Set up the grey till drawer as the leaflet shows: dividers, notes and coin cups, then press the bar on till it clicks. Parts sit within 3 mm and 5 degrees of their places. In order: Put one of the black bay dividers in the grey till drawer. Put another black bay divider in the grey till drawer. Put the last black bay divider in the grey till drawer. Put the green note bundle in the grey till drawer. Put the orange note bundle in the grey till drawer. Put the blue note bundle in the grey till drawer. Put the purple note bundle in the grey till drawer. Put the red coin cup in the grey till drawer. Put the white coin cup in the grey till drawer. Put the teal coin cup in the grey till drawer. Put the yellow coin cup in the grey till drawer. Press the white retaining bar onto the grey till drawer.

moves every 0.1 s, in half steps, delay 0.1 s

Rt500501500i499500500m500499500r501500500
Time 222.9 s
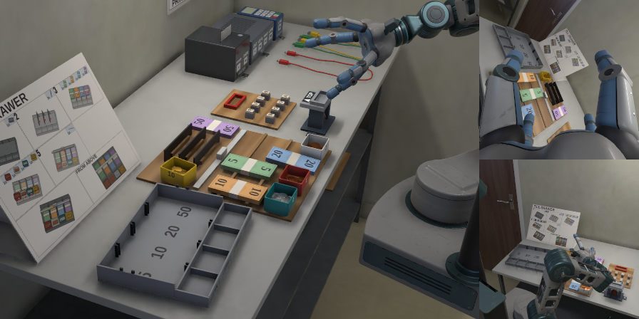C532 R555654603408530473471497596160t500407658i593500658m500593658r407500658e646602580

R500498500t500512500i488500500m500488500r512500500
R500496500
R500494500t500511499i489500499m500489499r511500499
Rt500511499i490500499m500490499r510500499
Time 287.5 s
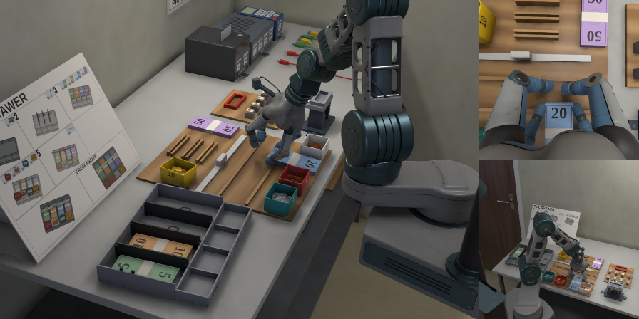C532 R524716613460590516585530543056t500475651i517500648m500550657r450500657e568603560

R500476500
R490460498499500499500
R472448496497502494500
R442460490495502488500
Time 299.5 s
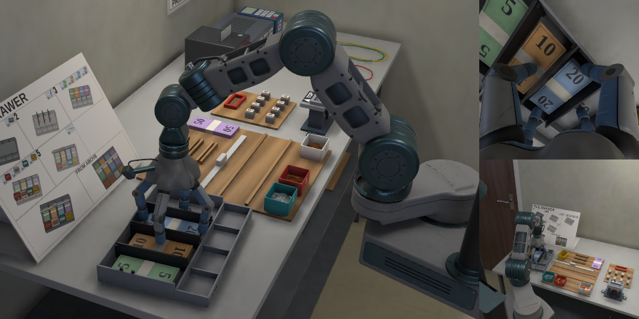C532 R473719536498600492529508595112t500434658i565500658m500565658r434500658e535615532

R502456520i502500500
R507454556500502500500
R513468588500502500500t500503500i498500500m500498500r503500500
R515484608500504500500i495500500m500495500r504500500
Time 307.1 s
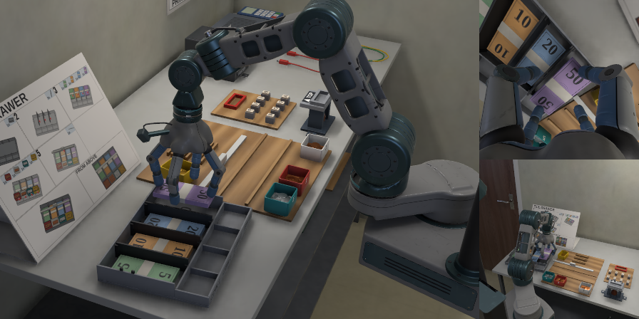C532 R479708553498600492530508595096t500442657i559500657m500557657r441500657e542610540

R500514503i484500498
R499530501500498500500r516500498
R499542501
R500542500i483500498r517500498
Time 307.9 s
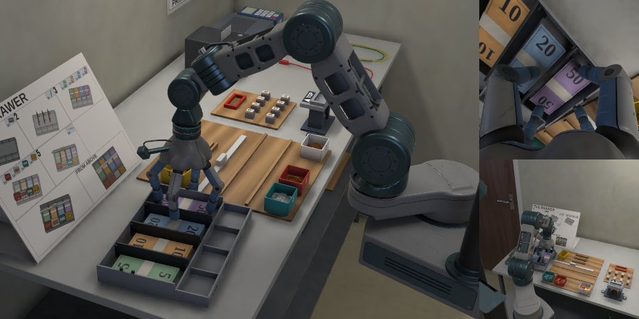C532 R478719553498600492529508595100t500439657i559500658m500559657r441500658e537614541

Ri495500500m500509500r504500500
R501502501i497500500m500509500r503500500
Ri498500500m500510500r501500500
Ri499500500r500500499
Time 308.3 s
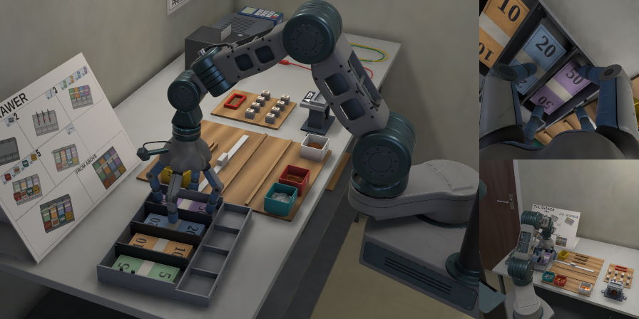C532 R478719553498600493528508596110t500434657i559500658m500564657r441500658e537614541

Ri503500500m500507500r497500500
Ri506500500r494500500
Ri507500500r493500500
Rm500502501
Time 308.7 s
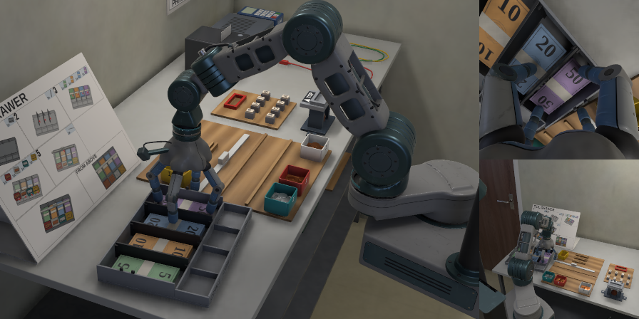C532 R478719553498600493528508596116t500434657i562500658m500569657r438500658e537614541

Ri503500500m500501501
hold
Ri502500499m500501500
Rm500500501
Ri503500500m500499500
Ri503500500
R501500501i503500500m500499500
R504482502496500501500i504500500m500498500
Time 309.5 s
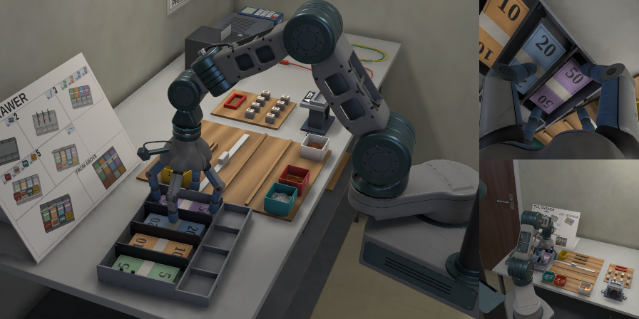C532 R479719553498600493528508596115t500434657i565500657m500568658r434500657e537613541

R513462505494498503500
R540452517491488508500i501500500
R570456529487478512500t500505500i495500500m500496500r505500500e570462512
R585466533482474516500m500496500
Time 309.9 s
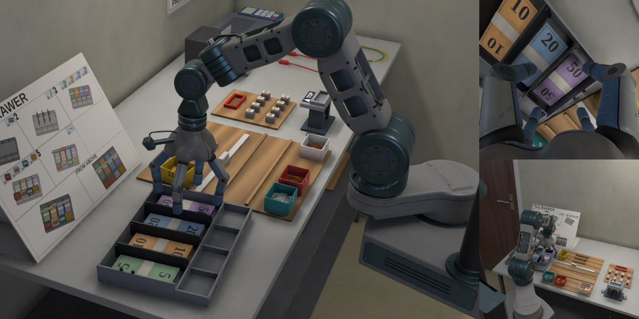C532 R484711555494599488522513597113t500434657i568500657m500567658r435500657e548607542

R588476534482474516500i495500500m500496500r504500500
R588482536482474516500t500502500r503500500
R588482536482472516500t500506500i491500500m500491500r509500500
R589482535482472516500t500500501i498500500m500498500r501500500
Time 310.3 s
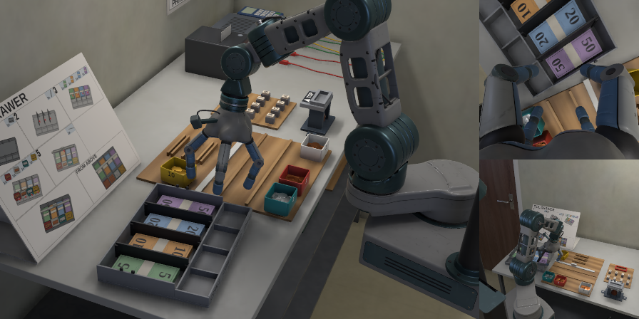C532 R502706562485595475501526597104t500439657i562500657m500562658r440500657e561602547

R586484535482472516500t500499500r498500500
R588484536482472516500t500497500
R588484536482472516500
R588484536481472515500
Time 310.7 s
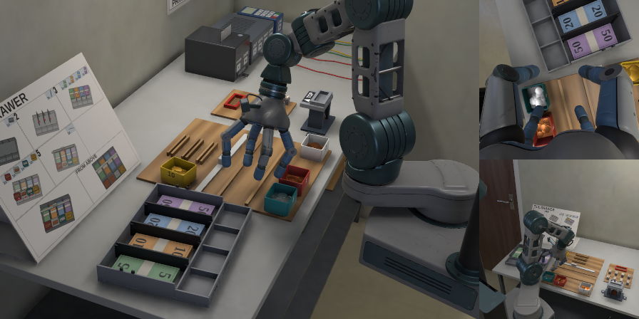C532 R521702568479589461478535591102t500439658i560500657m500560658r440500657e569600553

R585488533481474515500
R570498529485478514500
R551506521490484509500
R528506510493490504500
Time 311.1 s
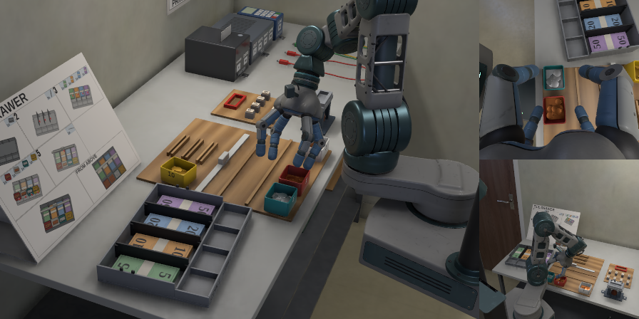C532 R536700574477582448459540582102t500439658i560500657m500561658r439500657e573601564

hold
hold
R500500500
R500504500
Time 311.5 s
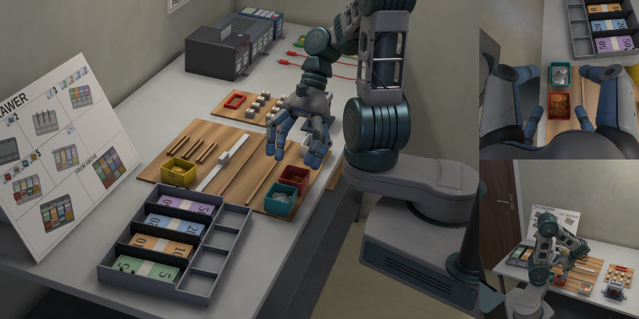C532 R539701574477580445456542579102t500439658i560500657m500561658r439500657e574601565

R500522500501500499500
R499540499501502499500e488510511
R499548499501502499500e485514516
R499542499e489512518
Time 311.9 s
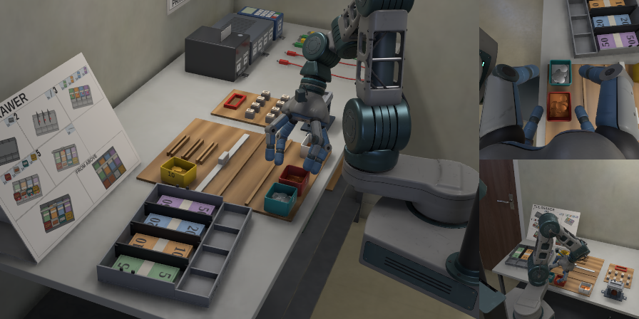C532 R539707574477581445457542580102t500439658i560500657m500561658r439500657e572603568

R500524500
R501508501
hold
Rt500506500i494500500m500494500r506500500
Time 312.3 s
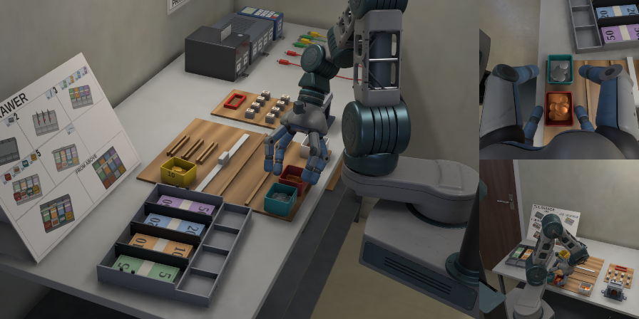C532 R539711574478581446457542580102t500439658i560500657m500561658r439500657e571604570

R500500500t500512500i488500500m500488500r512500500
Rt500512500i488500500m500488500r512500500
Rt500504499i494500499m500494499r506500499
Rt500511497i482500496m500480496r519500496
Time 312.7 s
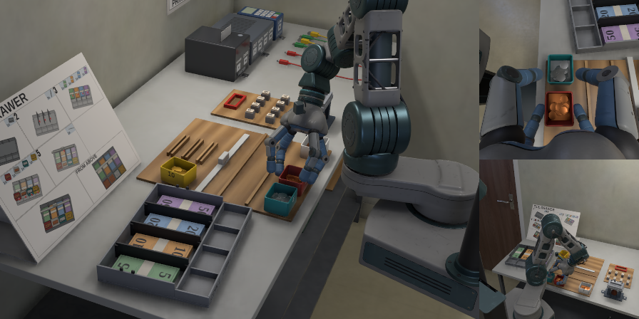C532 R539711574478581446457542580083t500450658i550500657m500552658r448500658e571604570

Rt500520494i467500490m500465489r535500489
Rt500526492i461500484m500456483r544500483
Rt500492503i512500503m500497500r503500500
hold
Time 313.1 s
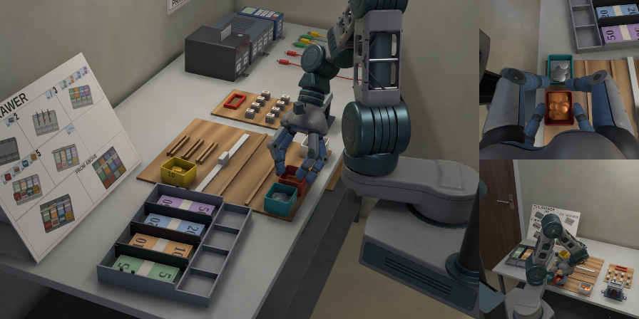C532 R538711574478581446457542580058t500472651i517500647m500549657r450500657e571604570

Rr504500501
Rm500494500
Rr507500500
Rm500492499r508500499
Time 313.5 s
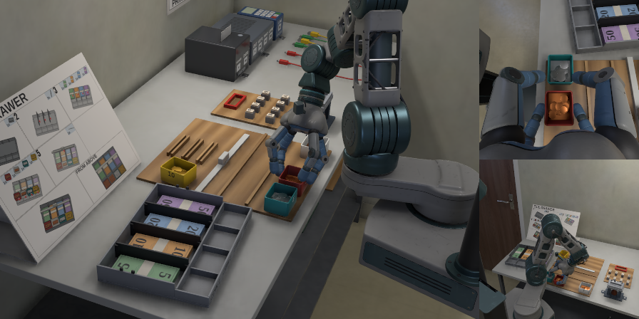C532 R539711574478581446457542580080t500453658i546500657m500552658r449500658e571604570

hold
Rm500491499r509500499
Rm500490499r510500499
Rm500490498r510500498
R500496500m500489498r511500498
R500484500
R499466499m500488498r512500498
R496442493m500487497
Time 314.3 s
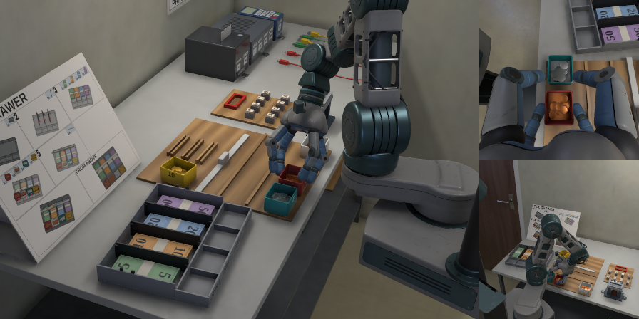C532 R538709574478581446457542580079t500453658i547500657m500551658r449500658e572603567

R490426480r513500497
R474442448501498501500m500486497r514500497
R457468417504496502500t500497500i504500501m500489497r511500497
R448486399504496502500r511500497e492498415
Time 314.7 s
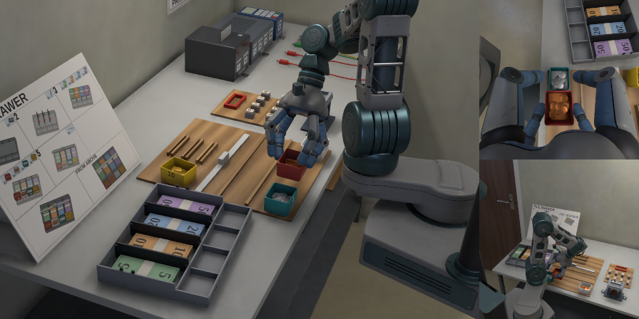C532 R534697567478582447457540581079t500452658i547500657m500551658r449500658e573600553

R446494397503496503500i503500500e491500419
R448498399503496503500
R446500400506496503500r512500498
R448500401
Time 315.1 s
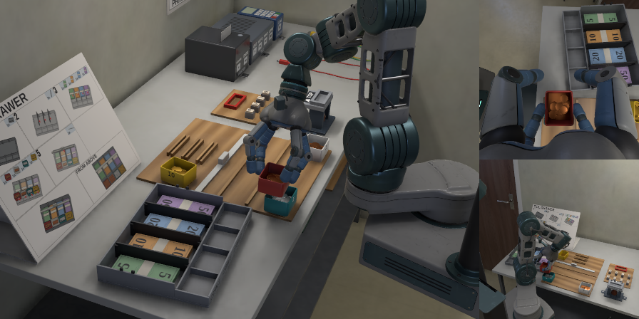C532 R522696546479583449454537580082t500450658i550500657m500551657r449500657e571600538

R448498399504498504500m500488498
R448498399504496504500
R446498400506496503500
R446500400506498503500
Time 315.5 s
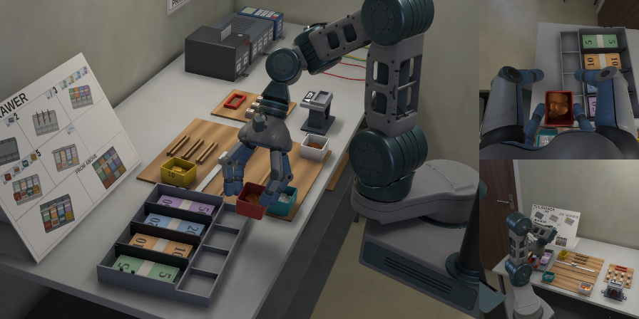C532 R511696524479585451451534580082t500450658i550500657m500551657r449500657e571600528

R446498400504498504500
R446498400504496504500
R445498401506496503500
R443502400506498503500r513500498
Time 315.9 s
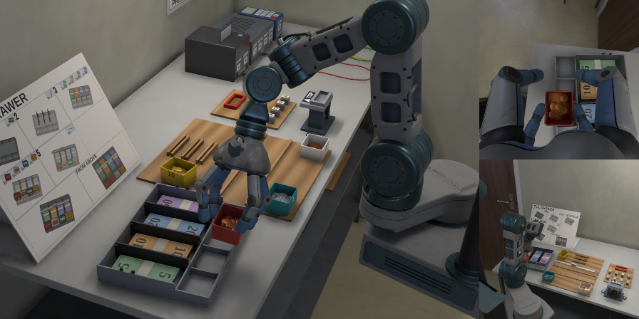C532 R499696503479586454449531580082t500450658i550500657m500551657r449500657e567601522

R448506404504498504500
R459516426504498504500
R474524454m500487498
R487518480
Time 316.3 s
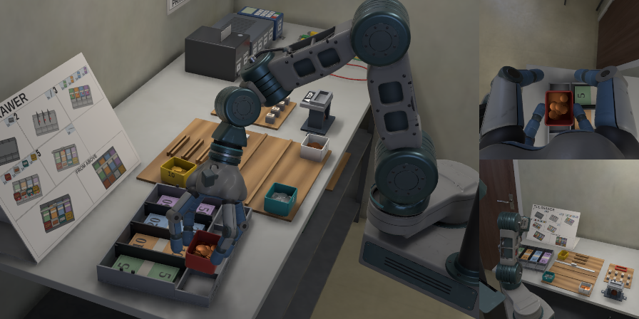C532 R489699486479587456447528580082t500450658i550500657m500551657r449500657e560604516

hold
R499498501
hold
hold
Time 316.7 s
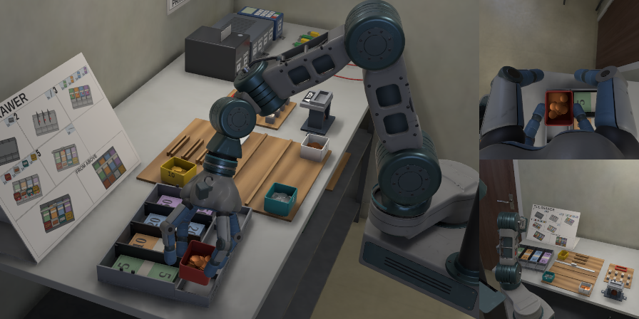C532 R488701484478587456447527580082t500450658i550500657m500551657r449500657e560604516

R500510503
R500518503
R499522501r513500498
R500520500
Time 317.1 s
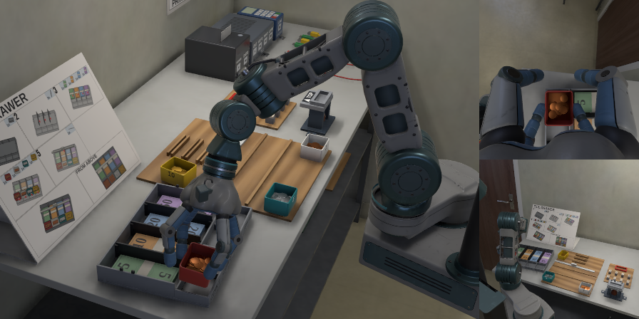C532 R488703484478587456447527580082t500450658i550500657m500551657r449500657e558605516

R506516500m500487499
R506510500500500500500e500506494
R501510501499500496500m500486498
R497510500498500491500
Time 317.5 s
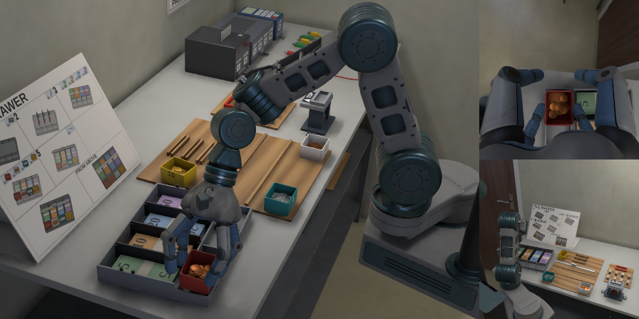C532 R488707484479587456447528580082t500450658i550500657m500551658r450500657e556606516

R493510498498500489500r513500498
R492508497498500491500
R494506500492500494500
R498506507486500497500
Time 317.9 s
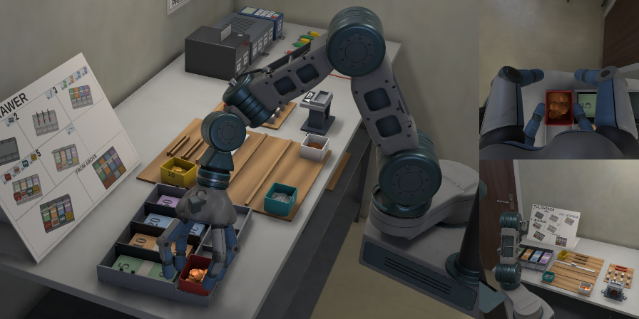C532 R487709484484587454449533579082t500450658i550500657m500551658r449500657e551608518

R500510511482500501500
R502512511483500502500t500494500i506500500m500492498r508500499
R502506509489500502500t500489500i511500500m500498499r501500500
Rm500500499r499500500
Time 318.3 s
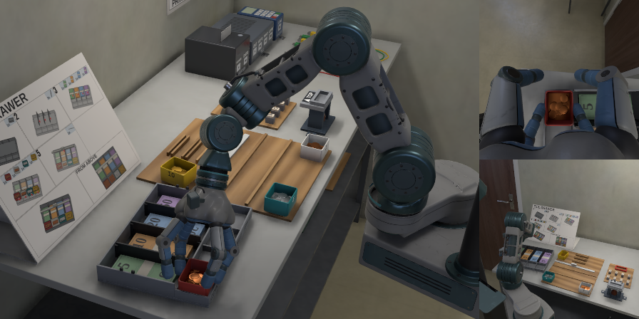C532 R487711486484581444449542575086t500446658i553500657m500551658r449500658e547610524

Rt500495500i506500500m500501499r498500500
Rm500502499r497500500
Rm500503499r496500500
Rm500504500r495500500
Rm500506501r495500500
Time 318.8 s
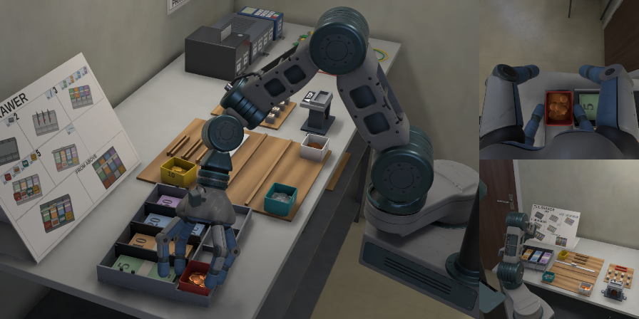C532 R487711486484581443449542575097t500439658i561500657m500555657r444500658e547610524

Rr496500500
Rm500504500r497500500
Rm500502500
hold
hold
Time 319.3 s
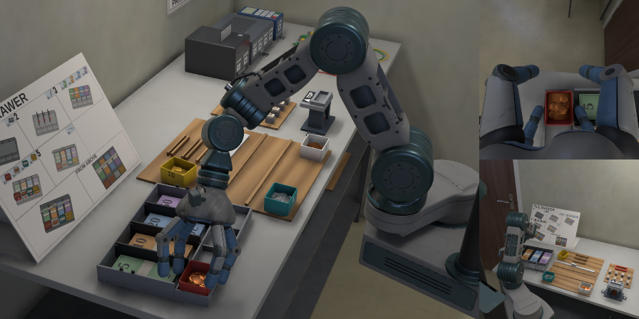C532 R487711486484581443449542575102t500439658i561500657m500561657r440500658e547610524

R500476500
R504452507
R517440533
R531448564
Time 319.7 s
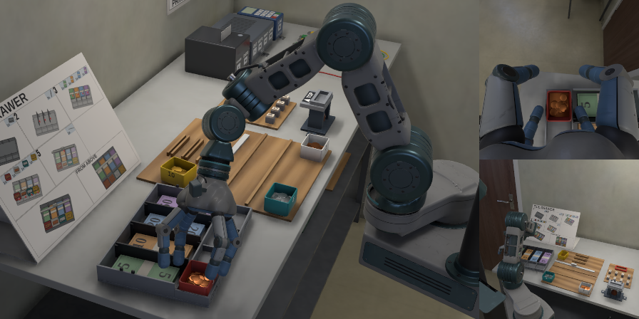C532 R489703489483581444449542575102t500439658i561500657m500561658r440500658e552607524

R543466585500502500500
R550486596
R550498598
R549502601500502497500
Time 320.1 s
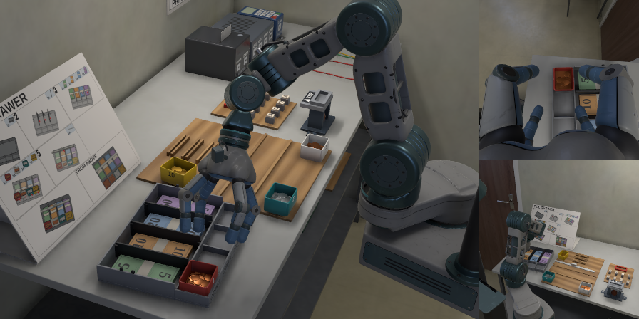C532 R499698507482581444450542576102t500439658i561500657m500561658r440500658e561603531

R551500600
R551500600
R551502600500502500500
R551502600e511500533
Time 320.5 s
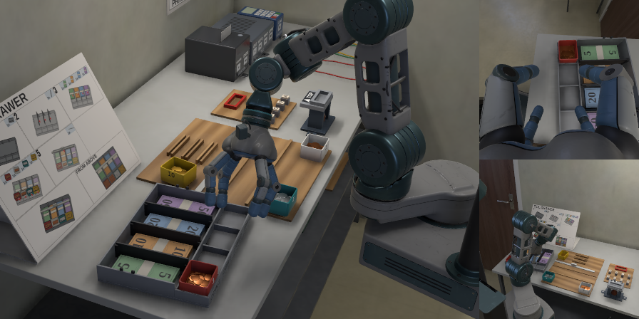C532 R509698528481581444451542577102t500439658i561500657m500561658r440500658e566601539

R551500600
R550502598500500497500
R549502601500502497500
R552500601
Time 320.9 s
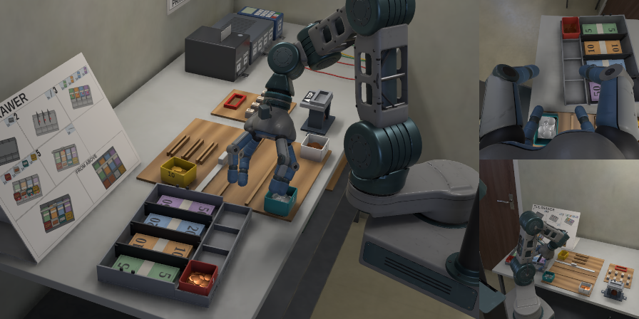C532 R520698549480581444453542577102t500439658i561500657m500561658r440500658e567602548

R551500600501502499500
R549502601
R551502600500502500500
R551500600
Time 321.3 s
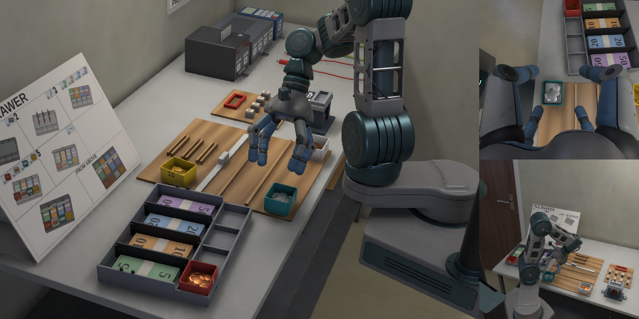C532 R531698569479581445454542578102t500439658i561500657m500561658r440500658e570603560

R551500600501502499500
R549502598501502499500
R550502598
R550500598500502500500
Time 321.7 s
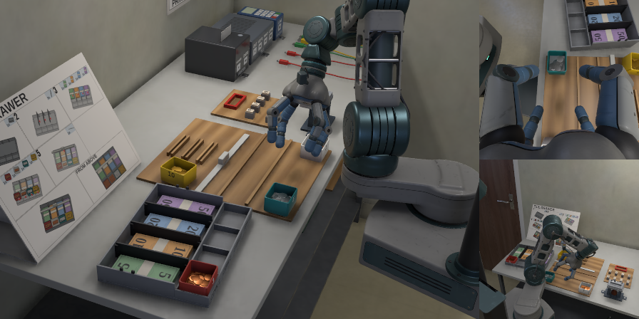C532 R543698590478581445455541579102t500439658i561500657m500561658r440500658e574605575

R549502598
R547504595501504499500
R538510577
R526516552
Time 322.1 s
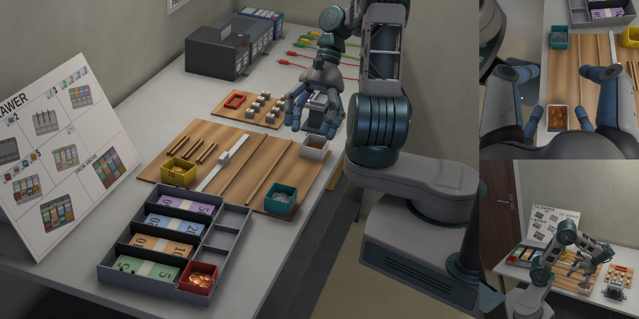C532 R553699609478581446456541580102t500439658i561500657m500561658r440500658e579609591

R512512525500500500500
R504504507
R500500500
hold
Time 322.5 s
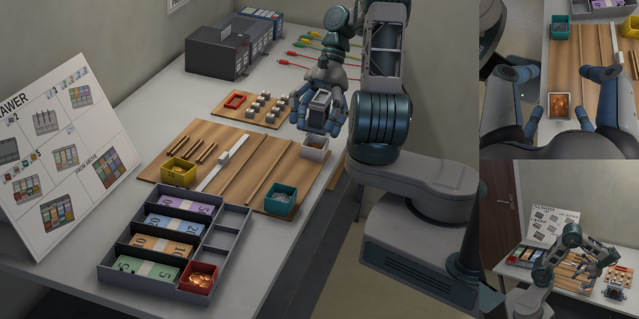C532 R554701612478581446456542580102t500439658i561500657m500561658r440500658e580611594

hold
hold
R500522500500502500500e496516498
R499542501
R500548500500502500500
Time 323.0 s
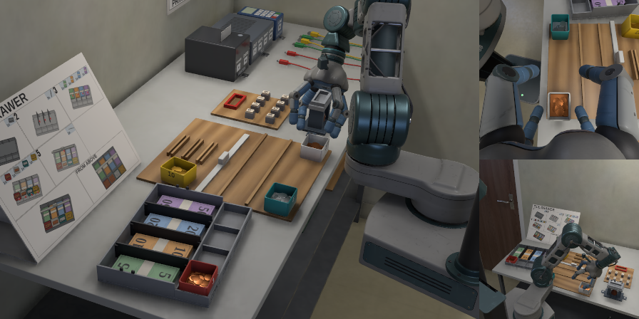C532 R554704613477581446457542580102t500439658i561500657m500561658r440500658e580613594

R501540501
R500524500
R500508500
hold
